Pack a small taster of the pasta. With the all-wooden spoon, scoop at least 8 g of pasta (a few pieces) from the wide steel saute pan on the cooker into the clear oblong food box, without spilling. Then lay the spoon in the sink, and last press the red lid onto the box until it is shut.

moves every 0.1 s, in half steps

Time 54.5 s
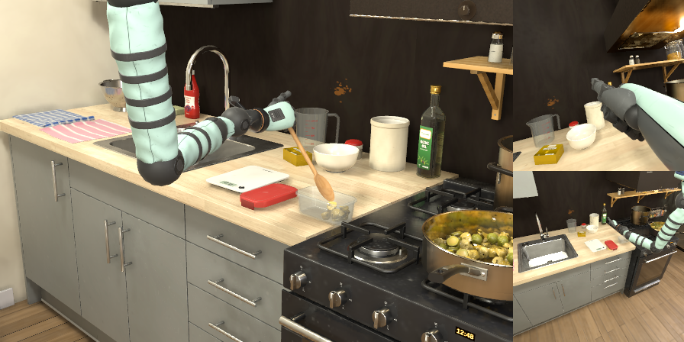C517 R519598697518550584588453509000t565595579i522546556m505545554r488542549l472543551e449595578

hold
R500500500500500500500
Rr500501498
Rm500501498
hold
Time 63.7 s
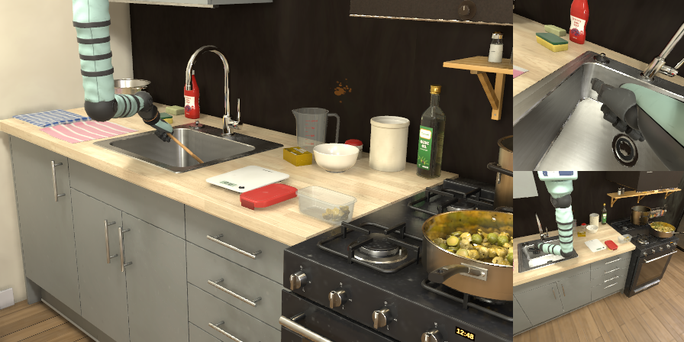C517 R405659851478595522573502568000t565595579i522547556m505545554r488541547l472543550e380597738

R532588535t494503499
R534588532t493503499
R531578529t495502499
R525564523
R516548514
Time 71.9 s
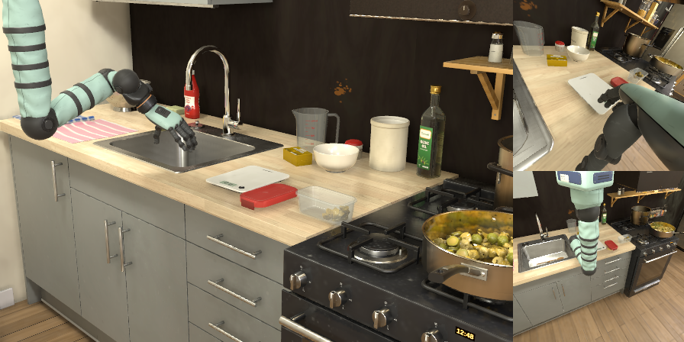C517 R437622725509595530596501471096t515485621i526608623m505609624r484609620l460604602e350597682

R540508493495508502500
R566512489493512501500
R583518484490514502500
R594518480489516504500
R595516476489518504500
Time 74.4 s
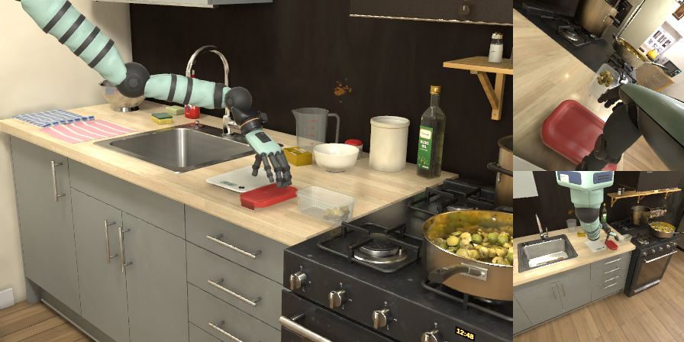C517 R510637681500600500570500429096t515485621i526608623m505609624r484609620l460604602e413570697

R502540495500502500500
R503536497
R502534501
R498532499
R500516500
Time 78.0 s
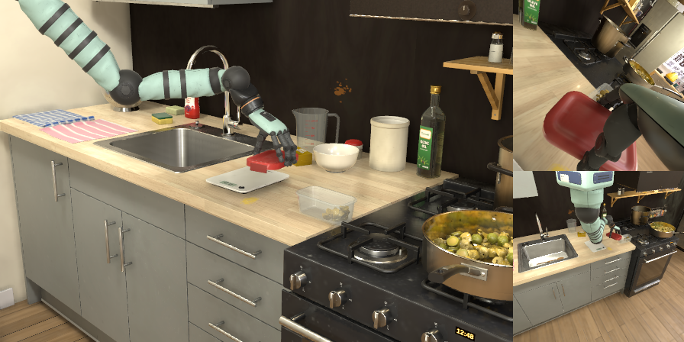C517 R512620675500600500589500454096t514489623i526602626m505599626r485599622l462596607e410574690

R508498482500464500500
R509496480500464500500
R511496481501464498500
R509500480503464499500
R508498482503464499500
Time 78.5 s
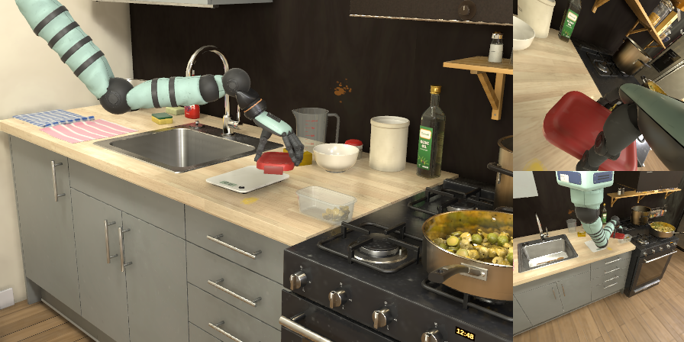C517 R515619670500600499599500487096t515488623i526602625m505599626r485599622l462596607e406578679

R508498482503466499500
R510498482503466499500
R510498482502464501500
R508498482502464501500
R508498482503464499500
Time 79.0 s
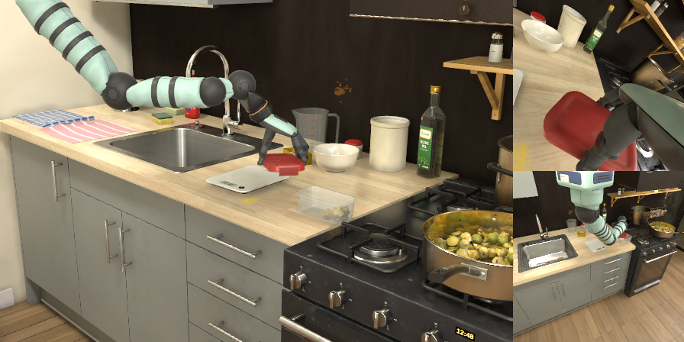C517 R517618665500600499598500521096t515488623i526602625m505599626r485599622l462596607e411572666

R509498480503464499500
R511498481502464501500t500518504i500495501r500497500
R510496482502464501500
R507496484502466501500
R506498485502474501500
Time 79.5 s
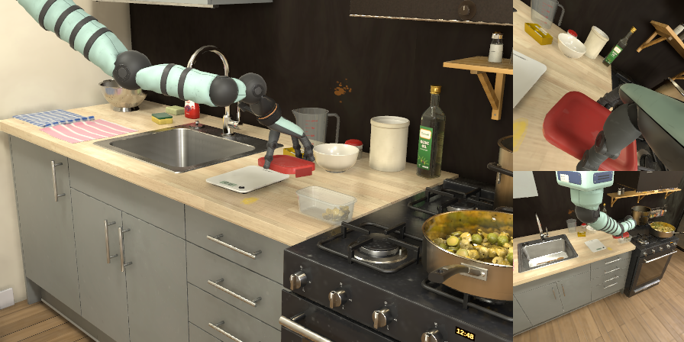C517 R519618660500600499585500552096t514488623i526602625m505599626r485599622l462596607e421557655

R504498491502482501500t501519504i501496501r500496501
R502498496
hold
R500500500500500500500
hold
B501500501
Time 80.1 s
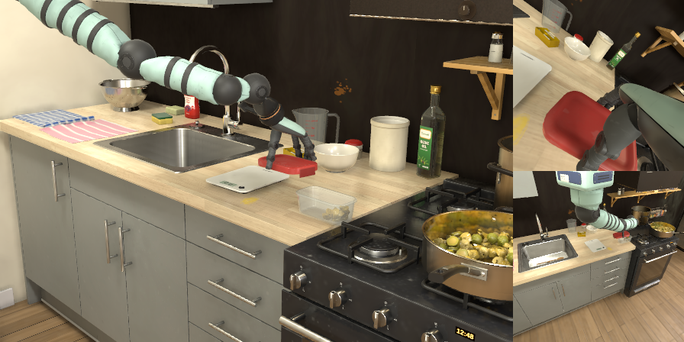C517 R520618659500600500582500557096t515489623i526602625m505599625r485599622l462596607e425550652

B506497503
B515491507
B527484512
B537478517
B545473521
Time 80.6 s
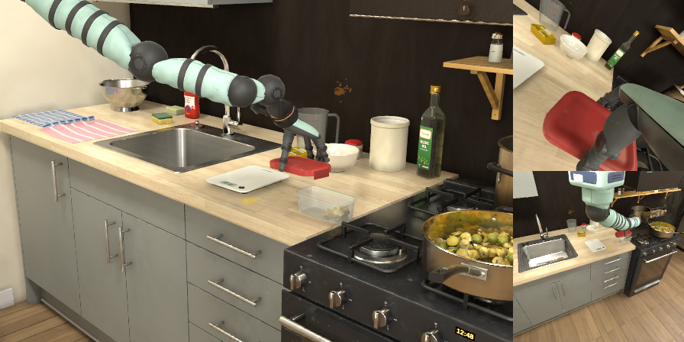C517 R528618655500600500580500560096t515489623i526602625m505599625r485599622l462596607e433550644

B550470524
Rt501518504i501495501r500496501 B553469525
Ri501495501r499496501 B553470525
Ri501495501r499497501 B551471525
Ri501496501r499497500 B547473523
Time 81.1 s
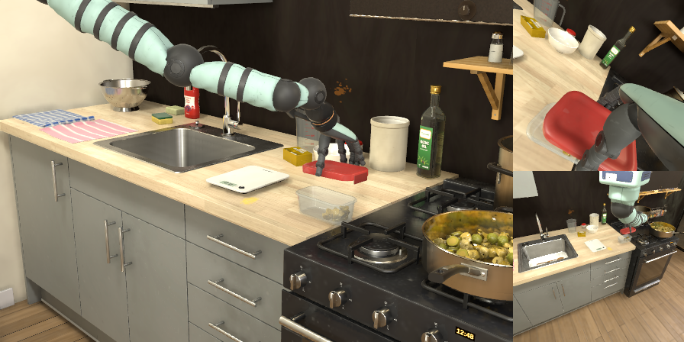C517 R551618645500600500574500568096t515488623i526602625m505599625r485599622l462596607e456550626

Ri501496501r499497500 B540476519
Ri501496501r499497500 B531481515
Ri501496501r499496501 B521488510
Ri501496501r499496501 B510495505
Ri501496501r499496501
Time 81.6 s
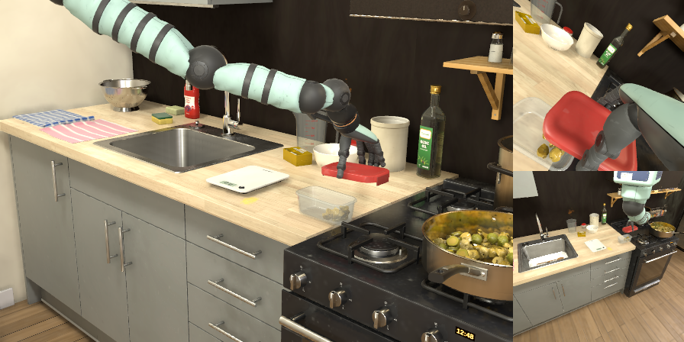C517 R562617641500600500571500571096t515488623i526602625m505599625r485599622l462596607e470550617

Ri501496501r499497500
Ri501496501r499497500
Ri501496501r499497500
Ri501496501r499496501
Rt502518504i501496501r499496501
Ri501496501r499496501
Ri501496501r499497501
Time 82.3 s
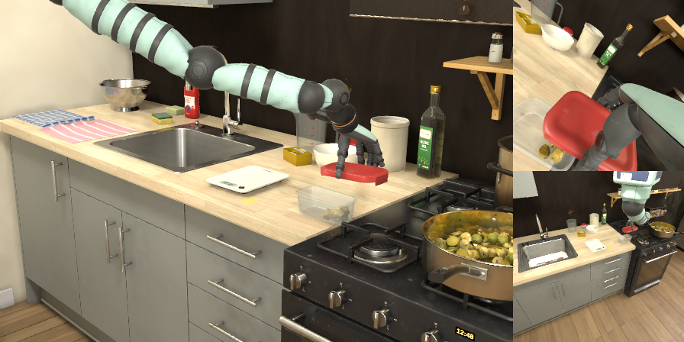C517 R561618642500600500571500571096t516488623i526602625m505599625r485599622l462596607e469550617

Rt500518504i501496501r499497500
Ri501496501r499497500
R488502504503500499500i501496501r499497500
R472506510507500497500i501496501r499496501
R448512516515500496500i501496501r499496501
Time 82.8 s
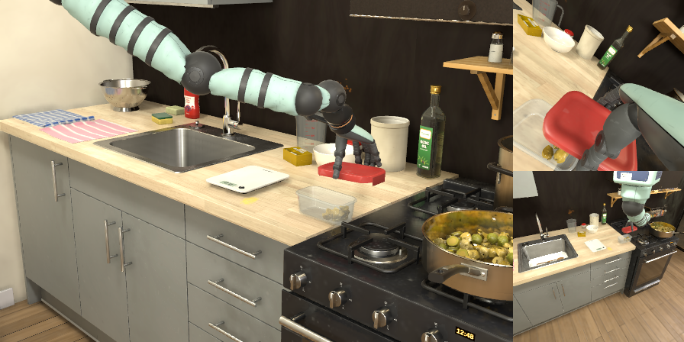C517 R558618643501600502571498571096t515488623i526602625m505599625r485599622l462596607e466555617

R431514523521502495500i501496501r499496501
R428524524518502495500i501496501r499497501
R442534521515500496500i501496501r499497501
R469536510511500498500t500517504i502496501r499497500
R488536504i502496501r499498500
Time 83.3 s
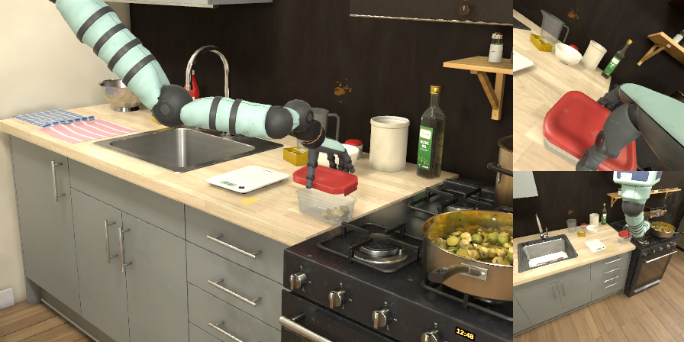C517 R544624648506599516571485569096t515488623i526602625m505599625r485599622l462596607e451572617

R499524502i502496501r499498500
R500512500i502497501r499496501
Ri502497501r499496501
Ri502496501r499496501
Ri502496502m499494501r499497501
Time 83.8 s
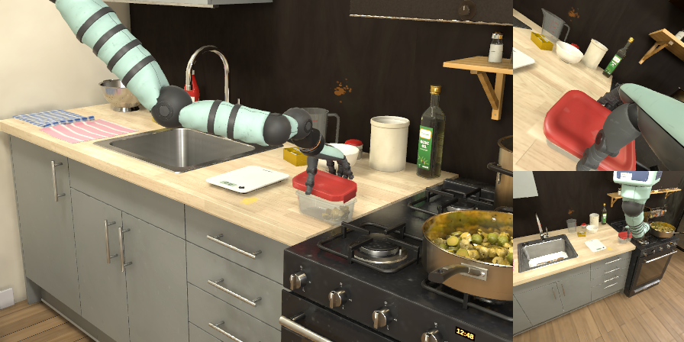C517 R543628648506598517571484569096t515489623i526603625m505600625r485600622l462596607e450573617

R500504500i502495502r499497501
R500510500i502495501r499497501
R499514502t500515503i502495501m499493500r499496501
R499516502i502495501m499493500r499496501
R500516500i502496501m499492500r499496501
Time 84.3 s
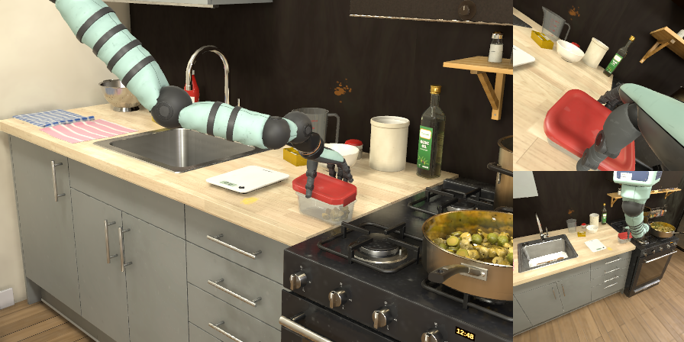C517 R543631649506598517571484569096t515490624i526602625m505601626r484601623l462596607e450573618

R502514501i502496501r499496501
R504508505i502496501r499497500
R507504507499498497500i502496501m499493500r499497500
R507500507i502496501m499493500r499497500
R507498507500500500500i502496501r499496501
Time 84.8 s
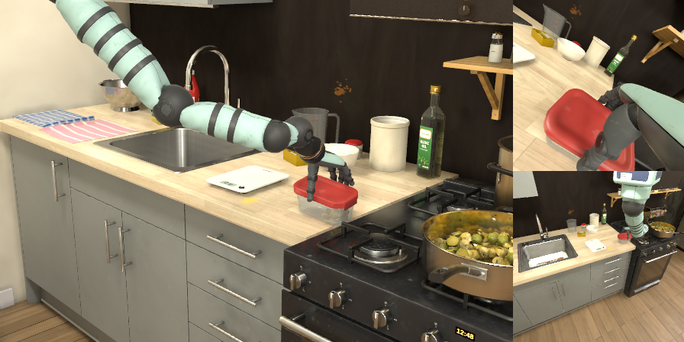C517 R544633650506598517570483569096t515491624i526602625m505600625r484601622l462596607e451572618

R509500508499500502500i502496502r499495501
R509502508498500503500i502496502m499492501r499495501
R507502504495500504500t499514503i502495502r499496501
R503502502494500506500i502494502r499496501
R502504501493500507500i502495501m499493500r499497500
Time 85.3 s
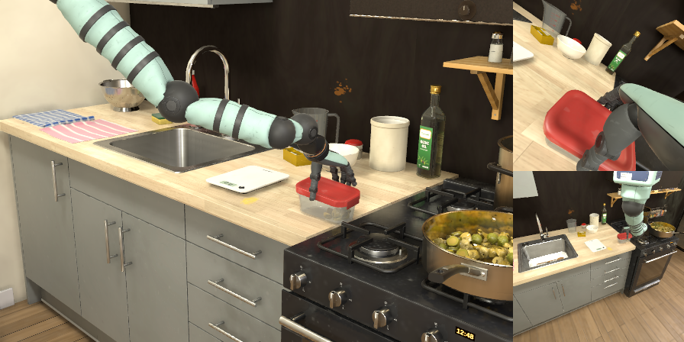C517 R546634651504599515571487570096t515490624i526603625m505600626r484600623l462596607e454570620

R502504501493500507500i502495501m499494500r499498500
R502504501493500507500i502496501m499494500r499498500
R502504501492500509500i502496501m499495500r499497500
R501504503493500507500t501516504i502496501m499495500r499497501
R501506503493500507500i502496501m499495500r499497501
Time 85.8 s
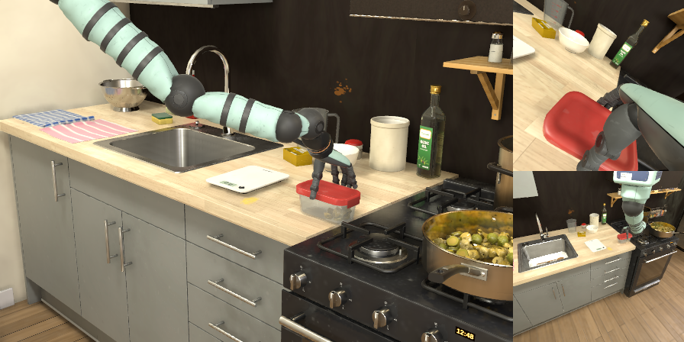C517 R546635652496600507571498570096t514488623i526602625m505599626r485600622l462596607e457567621

Ri502497501m499495500r499497501
Ri502497501m499495500r499498500
Ri502497501m499495500r499498500
Ri502496501m499495500r499498500
Rt501516504i502496501m499494501r499497501
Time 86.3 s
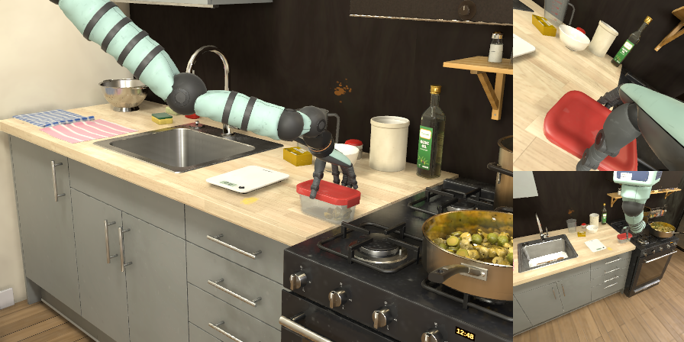C517 R546635652494600505571500570096t515488623i526603625m505600625r484600622l462596606e458566622

R498508499i502496501m499494501r499496501
R497512498i502496501m499494501r499496501
R496514499i502496501m499493500r499497500
R494518498t499515503i502496501m499493500r499497500l500499501
R494520498i502497501m499494500r499497500
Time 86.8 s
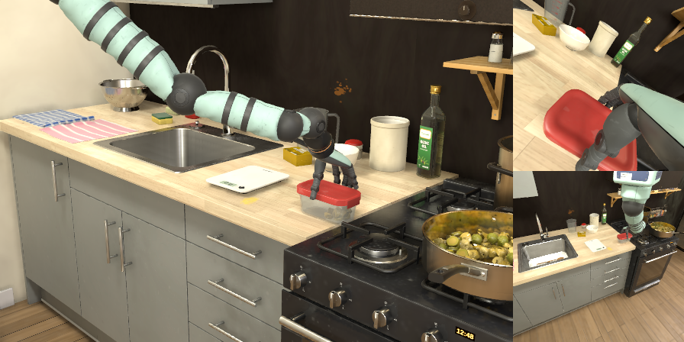C517 R547635651496600505571499570096t516489623i526602625m505600625r484600622l461597606e458566622

R494522498i502497501m499494501r499496501
Rt498515503i502496501m499494501r499496501l499500500
Ri502495502m499494501r499496501
Ri502495502m499495501r499497501
Ri502495502r499497501l501497502
Ri502493502m499496500r499497501
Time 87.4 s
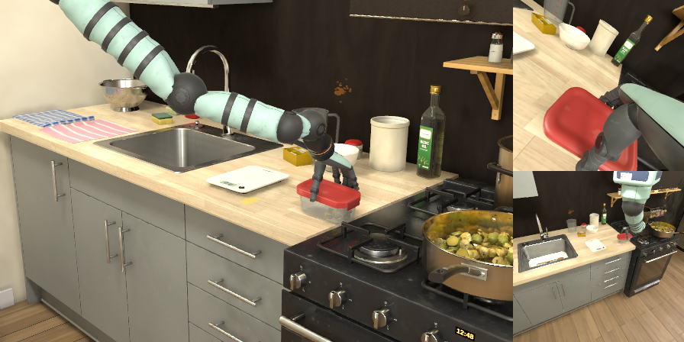C517 R547636651495600506571500570096t515488623i526605624m505598626r485600623l461598605e458566622

R492508497499500502500t498515504i502492503m499497500r499498500
R492502497499500497500i502493502m499497500r499498500l501498501
R494496498501500496500i502493502m499496500r499498500
R496492499502500494500i502493502m499497500r499498500l501499501
R499486497502500494500i502494502m499497500r499498500l501499501
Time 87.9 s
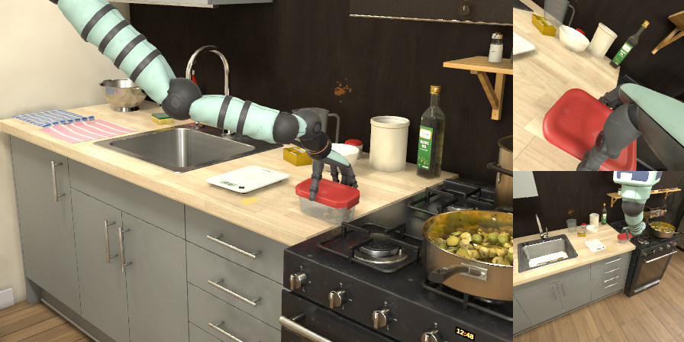C517 R546635651499600506571497570096t513487622i526604625m505598626r485599622l461598605e455569622

R498488496502500494500i502495501r499498500l502497501
R496488495503500492500t501516504i502496501m499497500r499497500l502496502
R491490492504500493500t501516504i502495502m499495500r499496501l501499501
R493496493t502518503i500492501m500496499r500499500l499506497
Rt501512502i500494501m500497499l500499500
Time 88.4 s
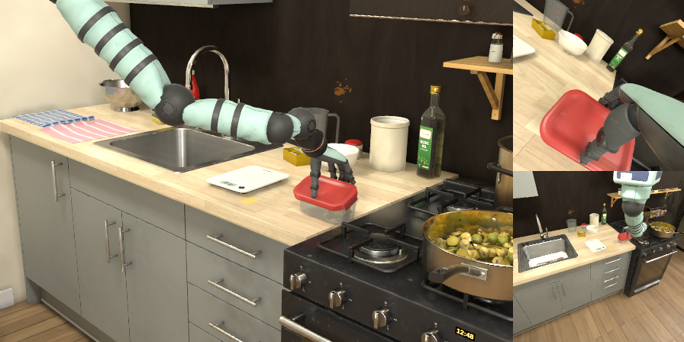C517 R545632650504600509571491570078t514502626i525596627m505594626r485597623l462596606e452572620

Rt501511501m500497500
Rt501510501i500495501m500496500
Ri500497500r500499500l500499500
hold
Ri500498500m500498500l500501500
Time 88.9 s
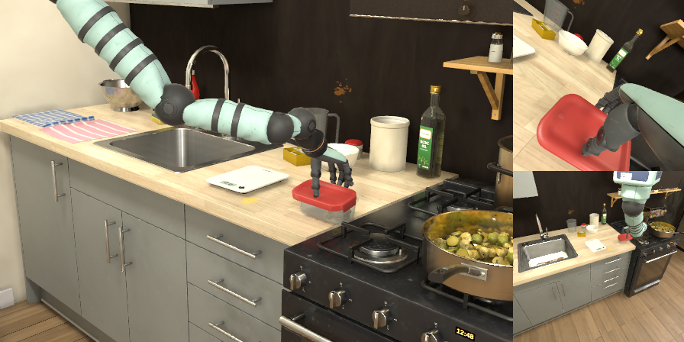C517 R545632650504600509571491570066t515510628i524591627m505591625r485597622l463588609e452572620

Rt500504499i500498500r500499500
hold
Ri500498500m500498500l500499500
Rt500503499i500497499m500497499r500499500l500499500
R498494499502500497500t500504499i500497499m500497499l500498501
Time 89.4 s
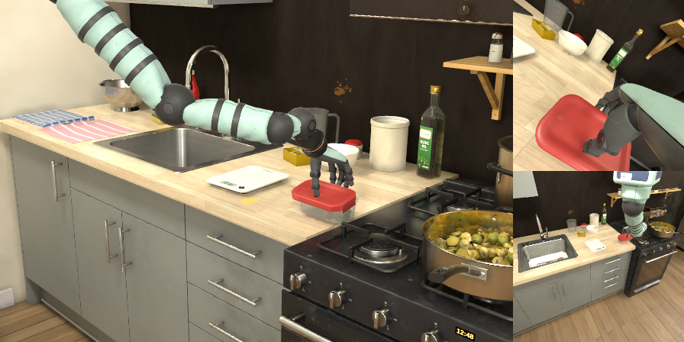C517 R545632650504600509571491570060t515514626i524588627m505589625r485595622l463589609e452572620

R498486499506500492500t501505499i500496499m500496500l500498501
R496480495507502486500t500485498i501506499m500506501r500499500l499503499
R492480490510502482500l499504498
R489486488509500487500m500506500
hold
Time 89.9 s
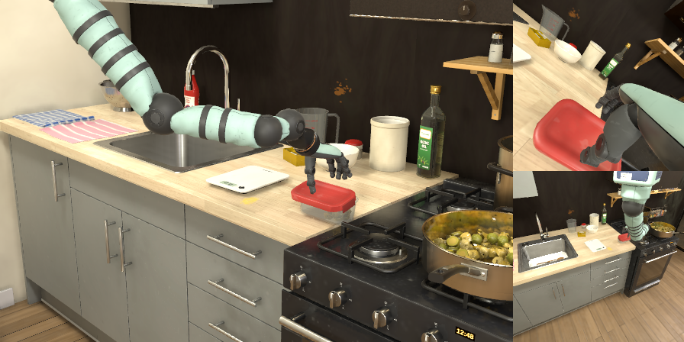C517 R543628648516598515570478568077t515501624i525593626m505594625r485595622l463589609e445577619

hold
hold
hold
R493500493503500495500
R486498486508500491500
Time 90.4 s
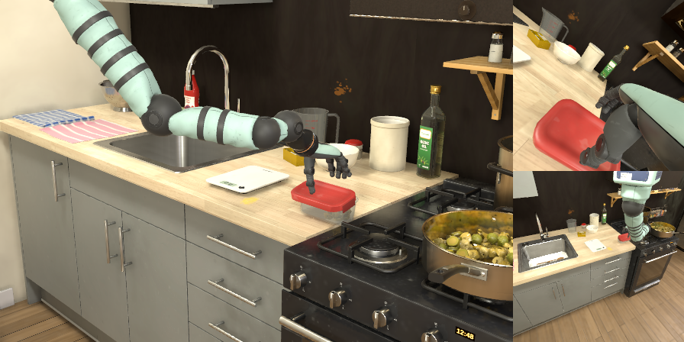C517 R543627647518597517569475568078t515500624i525594626m505594625r485595622l463589609e444578618

R477500477512500489500
R476502474516502484500
R480514479516502484500
R490524491514500486500
R498524496512500486500
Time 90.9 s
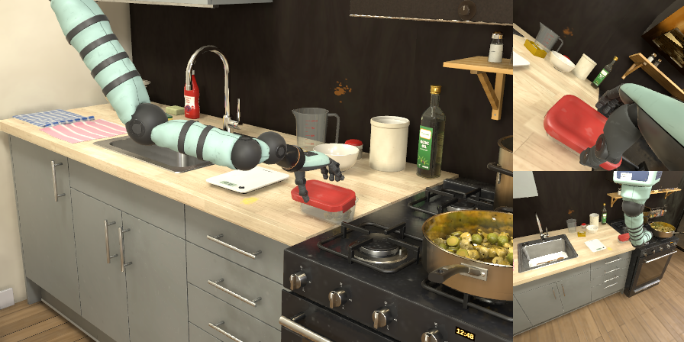C517 R539630643531590530565457563079t515500624i525594626m505594625r485595622l463589609e436583615

R498520496508500491500
R498510499505500496500
hold
R500502500
hold
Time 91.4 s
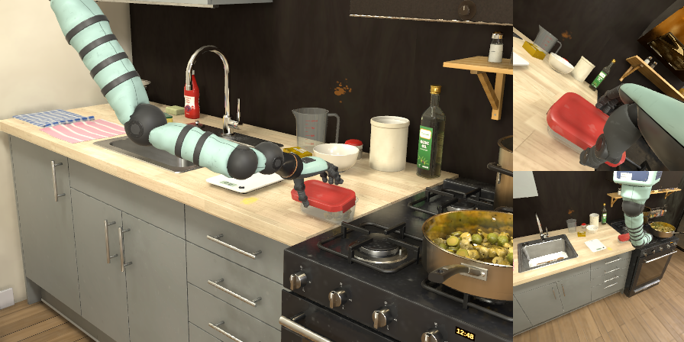C517 R538632643534588533563453562079t515500624i525594626m505594625r485595622l463589609e435583615

hold
R507502507
R513502513
R513500513
R510500509
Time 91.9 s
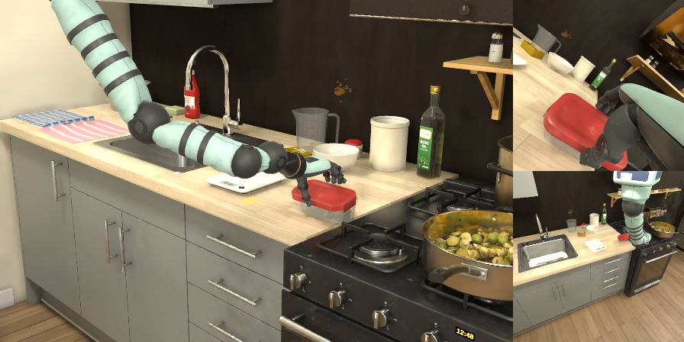C517 R541633645534588533563453562079t515500624i525594626m505594625r485595622l463589609e437582615

R509500508
R508500510
R508500510
R509498508
R510498507
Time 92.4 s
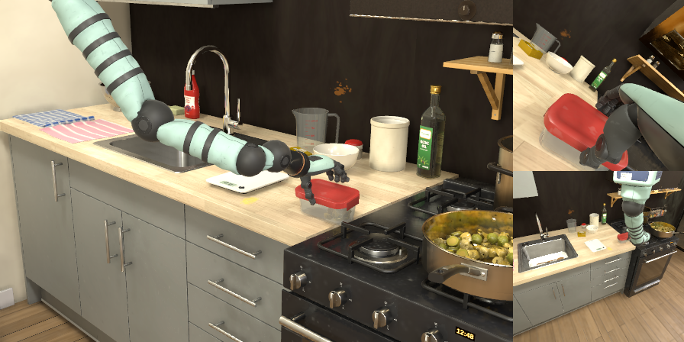C517 R543632647534588533563453562079t515500624i525594626m505594625r485595622l463589609e439581616

R507500507
R504500505
hold
hold
hold
R494490494497500505500
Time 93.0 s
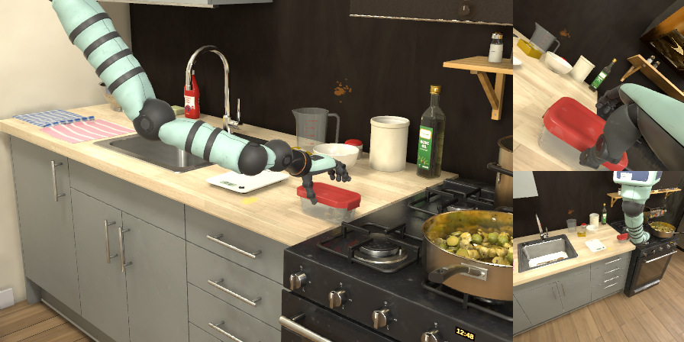C517 R544632648534588533563453562079t515499624i525594626m505594625r485595622l463589609e440580616

R491480492491500510500t500504501i500499500m500498500l500501500
R498474496484498516500t500505500i500496500m500496500r500496500l500501500
R506474506478498522500t500506500i500498500m500499500r501494500l500499500
R514482512476500525500t500500499m500499500r500501500
R516498516475500526500t500501500i500498500m500497500r500500499l501496500
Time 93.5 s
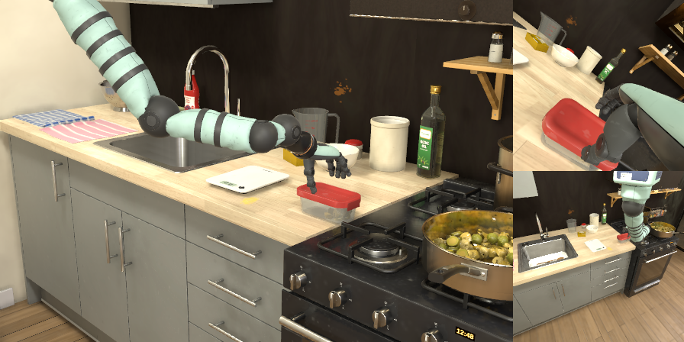C517 R544627648518597518569475568071t515505624i525591626m505591625r485590622l464586610e444578618

R518504517474498524500t500504500i499494500m500493500r500497499l501497500
R518504517477498523500t500508500i499491500m500490500r501491500l501498499
R514512514483500518500t500510500i499489500m500489500r501490500l501497498
R512518511490500508500t500502500i500499500m500499500r501492500l500499498
R503516507495500504500t500507500i500498500m500499500r501493500l501497499
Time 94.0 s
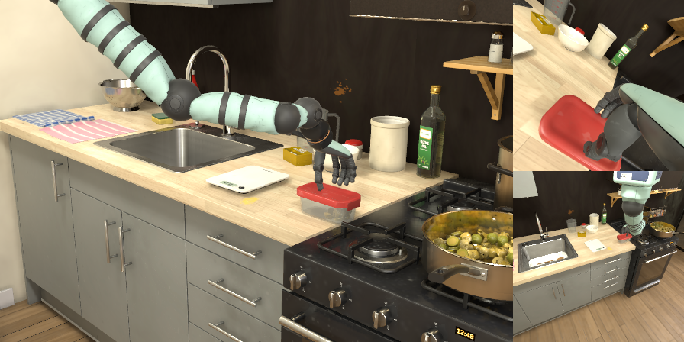C517 R547630651500600501571499571052t515513624i524580626m505580625r486582622l465579609e455569623

Rt500500501i500498500m500498500r500499500l500499500
Rt500504500i500495500m500495500r500498500l501497500
Rt500503500i500495500r500498500
Rt500507499m500499500r500497500
Rt500501500m500499500r500499500
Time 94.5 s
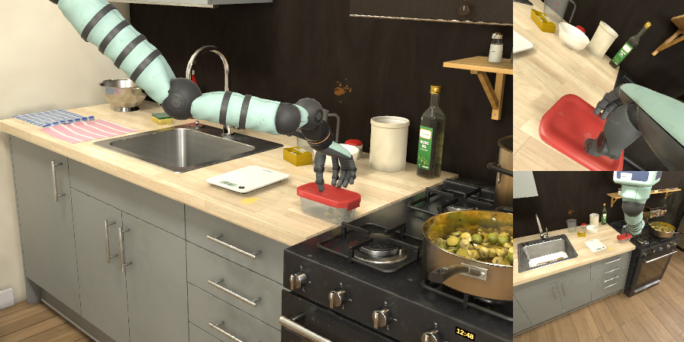C517 R547631651500600500571500571044t515518624i523576626m505577625r487577622l466577609e455569623

R500504500r500499500
R500510500t500498500
R500512500
R500510500
R500510500
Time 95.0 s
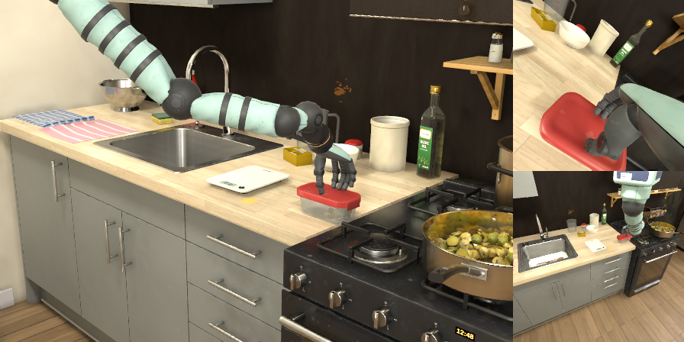C517 R547633651500600500571500571044t515517624i523576626m505576625r487576622l466577609e455569624

R500512500
R498514499
R497518498t500501500i500501500
R496522499i500502500
R498500499500500500500m500502501
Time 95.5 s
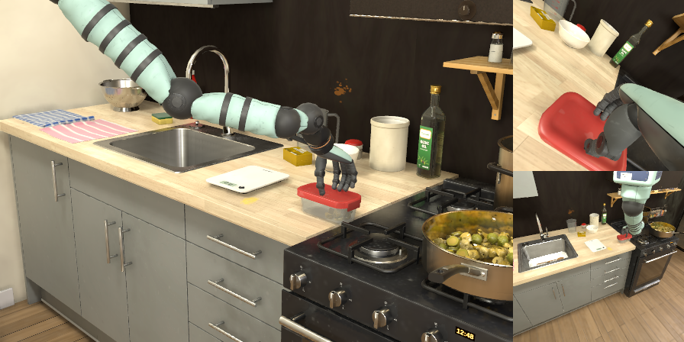C517 R548634652500600500571500571043t516516624i523574625m505574625r487576622l466577609e455569624

R496500499t499503500m500503501
R497502501
Rt500500501
hold
Rt500499500
R498498499
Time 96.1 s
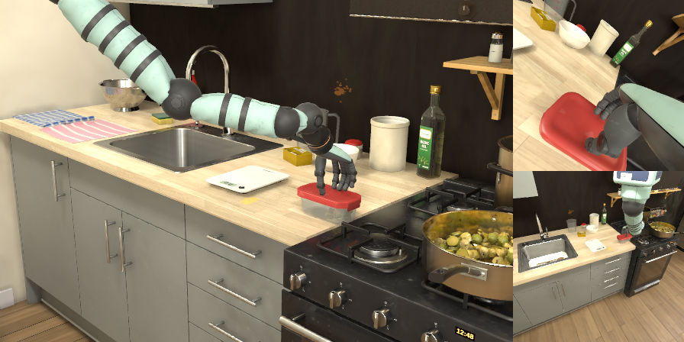C517 R548633651500600500571500571043t515518625i523576625m505576625r487576622l466577609e455569624

R498484499
R498466499t500498500i500501500m500502500r500502500l500502500
R493450493502504497500t500495500i500505500m500505500r500505500l499505500
R482442483506506494500t500491500i501508500m500508500r499508500l499506500
R470442470511510488500t500489500i501510500m500510500r499510500l498507501
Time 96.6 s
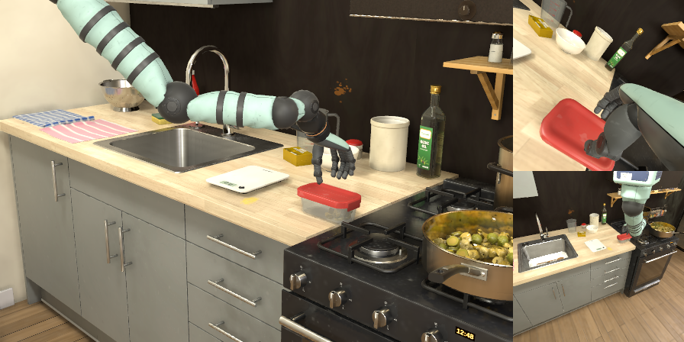C517 R545623650503600502572496569053t515513624i524581625m505581626r486581622l465581609e452572622

R462444460515516481500t500488500i501511500m500511500r499511500l498510499
R453452459517516482500t500489500i501511500m500511500r499511500l498510497
R458454462516514484500t500489500i501511500m500511500r499511500l498510496
R471464471512510489500t500489500i501511500m500511500r499510500
R481478482507506493500t500489499i501510499m500511500r499509500l498511495
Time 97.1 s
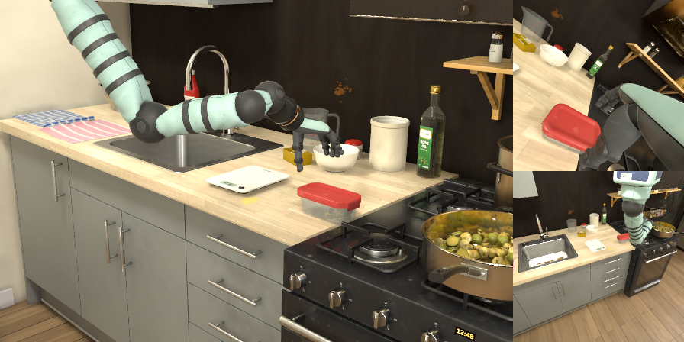C517 R536610640519597513579476557089t515495624i525599626m505599626r485598622l462594607e437582617

R493490493t500490497i501509497m500511498r499511498l498509495
R497498498t500488495i501509495m500511496r499512496l497512493
Ri501511495m500508496
Rt500495497i501510495
Rr500502499l499504497
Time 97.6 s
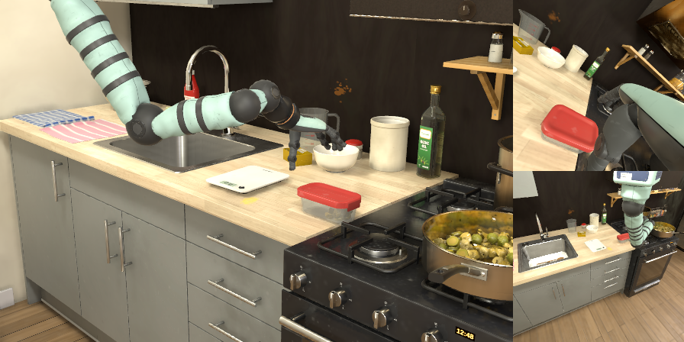C517 R535608639521597514579475556096t515480619i526610623m505613622r483613618l459607600e436583616

hold
hold
hold
hold
hold
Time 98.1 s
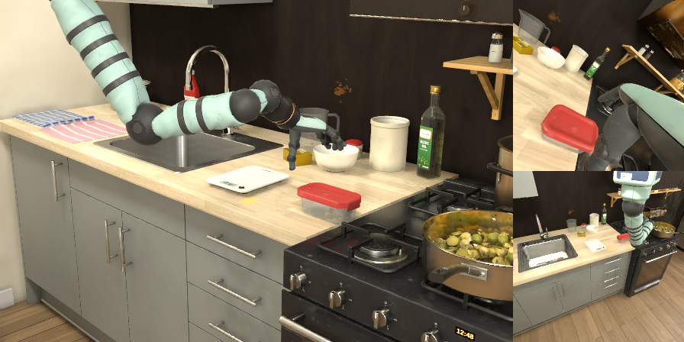C517 R535608639521597514579475556096t515481619i527611622m505614621r483614618l459608599e436583616

hold
hold
hold
hold
hold
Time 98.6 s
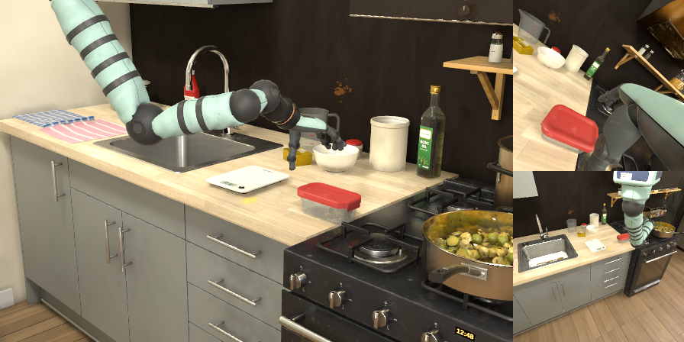C517 R535608639521597514579475556096t515481619i527611622m505614621r483614618l459608599e436583616

done
